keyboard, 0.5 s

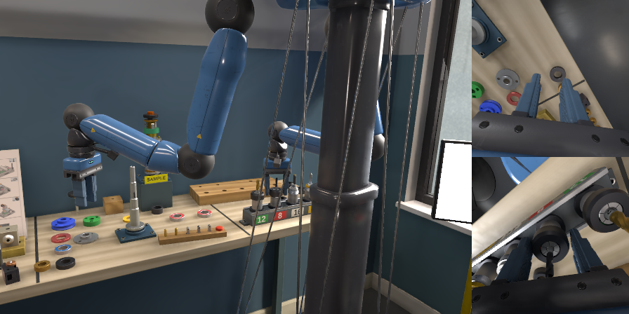R 156 445 1306, 1 100 0, -100 1 -6, 57. L -400 359 956, 0 100 0, -27 0 -96, 30. Base. Camera 548, 0 24 97, 100 -2 0

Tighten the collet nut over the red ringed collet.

R> f1 q60
